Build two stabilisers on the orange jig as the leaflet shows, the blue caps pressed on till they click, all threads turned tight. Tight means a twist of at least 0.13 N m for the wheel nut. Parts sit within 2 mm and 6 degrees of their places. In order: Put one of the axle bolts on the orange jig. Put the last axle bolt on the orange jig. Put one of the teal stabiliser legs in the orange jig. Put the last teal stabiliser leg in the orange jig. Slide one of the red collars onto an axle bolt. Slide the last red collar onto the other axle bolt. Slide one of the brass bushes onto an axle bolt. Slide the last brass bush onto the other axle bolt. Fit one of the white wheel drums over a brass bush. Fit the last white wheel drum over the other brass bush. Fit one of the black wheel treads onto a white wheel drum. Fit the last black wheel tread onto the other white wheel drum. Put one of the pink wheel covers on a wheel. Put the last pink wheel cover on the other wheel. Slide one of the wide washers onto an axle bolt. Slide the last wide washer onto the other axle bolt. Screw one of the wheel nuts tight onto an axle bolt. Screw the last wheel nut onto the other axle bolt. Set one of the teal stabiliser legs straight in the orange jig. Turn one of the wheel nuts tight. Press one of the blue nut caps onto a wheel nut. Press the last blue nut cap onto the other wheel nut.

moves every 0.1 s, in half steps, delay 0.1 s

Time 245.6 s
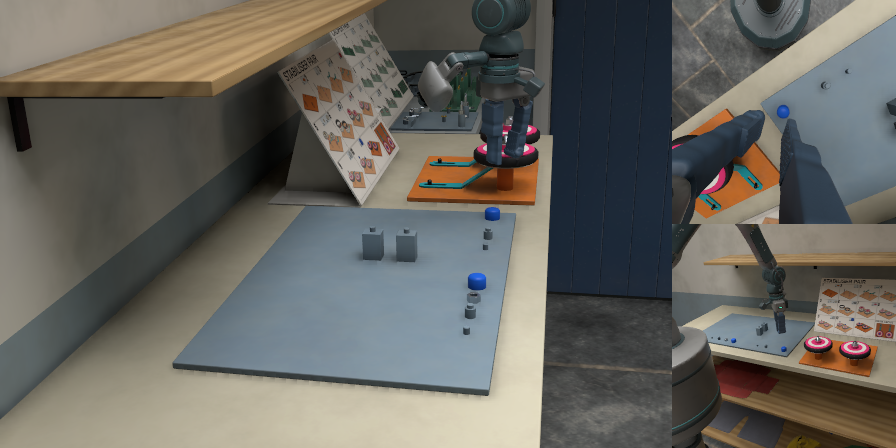C520 R568607606499600501411500455025e607460575

R472514384498426499500
R474516386497426501500
R472518384497426501500
R473518383496426502500
R473518383491426503500
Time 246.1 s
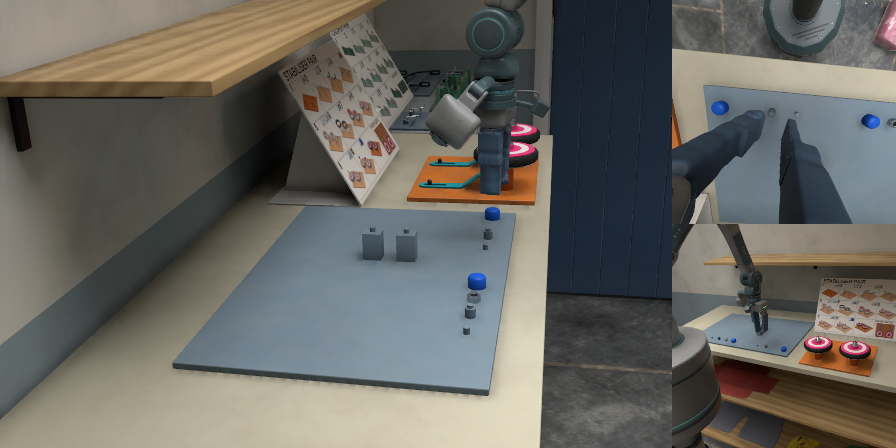C520 R560612574500600500463500407025e597460560

R473520383484426502500
R472520384481426500500
R473522383481426500500
R476524382481426497500
R475526384482428495500
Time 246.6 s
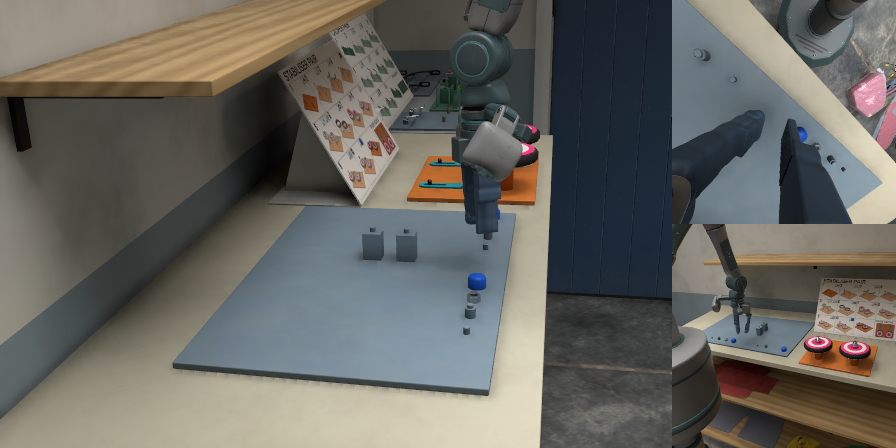C520 R554617545503599488527488405025e589464547

R477528392484432492500
R479528403485440493500
R486528426490454493500
R491524451493470496500
R496514476497486498500
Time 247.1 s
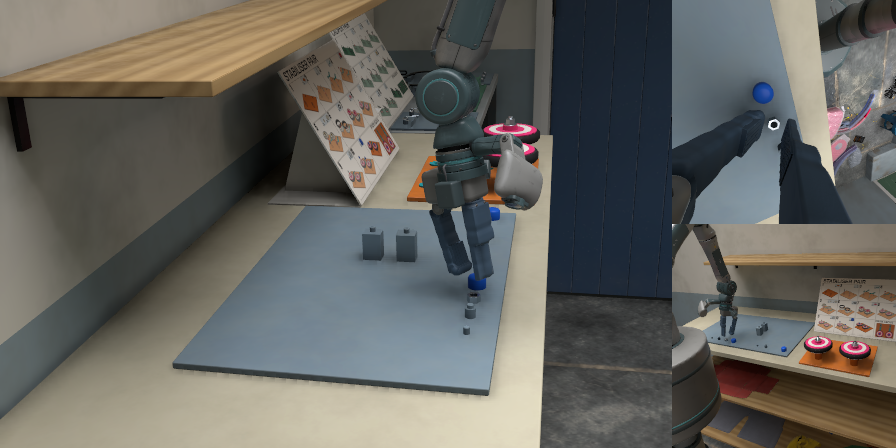C520 R549624523517597482567476430025e579475533

R500504493497496501500
hold
R502498501
hold
hold
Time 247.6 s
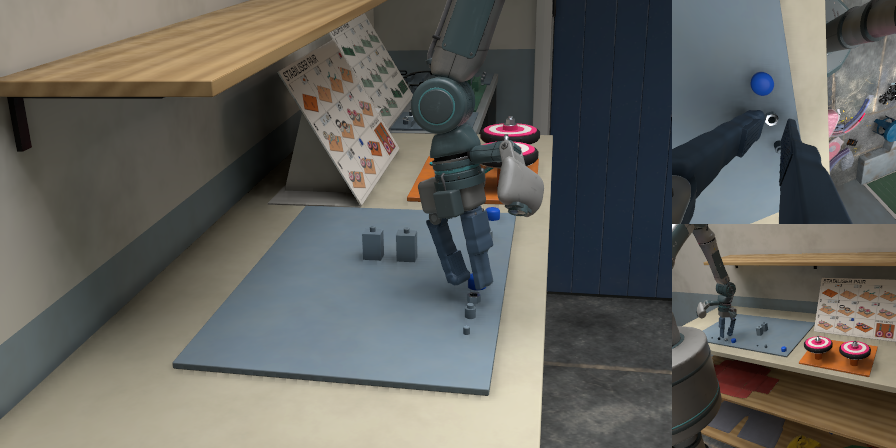C520 R548626520519597482572474435025e577477531

hold
R502500501
hold
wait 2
R503512499
R502526501
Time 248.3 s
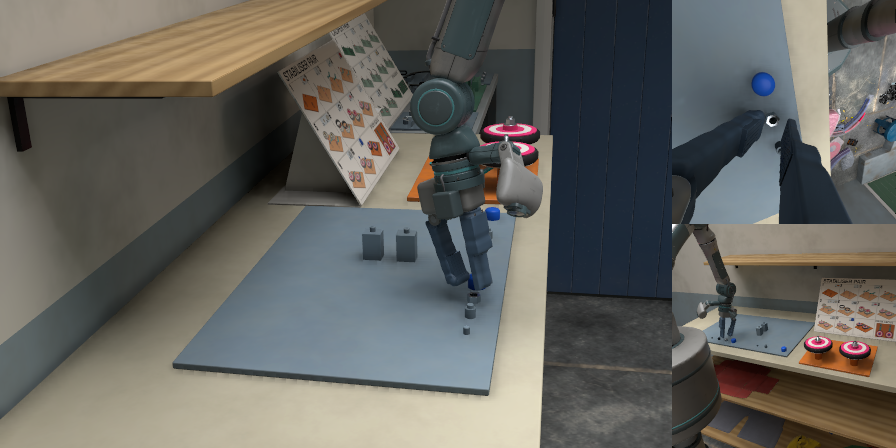C520 R548627520519597482571474435025e577478531

R502530501
R499520502
R502514501
R502510501
R503508499
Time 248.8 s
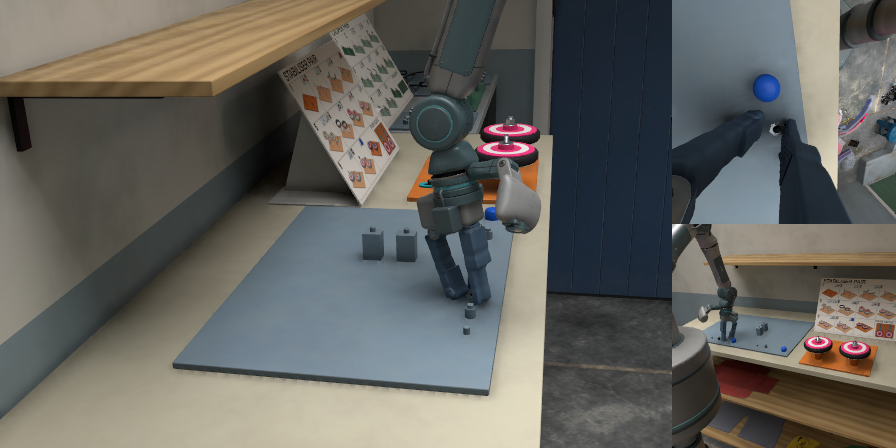C520 R548632521519597482571474435025e575482532

R503506499498502499476
hold
R504506498498500499500
hold
R504502498
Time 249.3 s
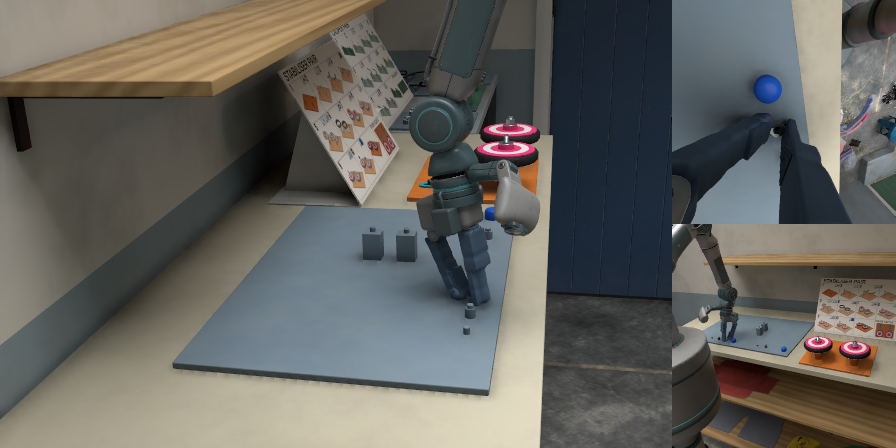C520 R548633521518597481571474435015e574483532

hold
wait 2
R506482506500498500500
R510460518500496500500
R517442551500490500500
R526442581500484500500
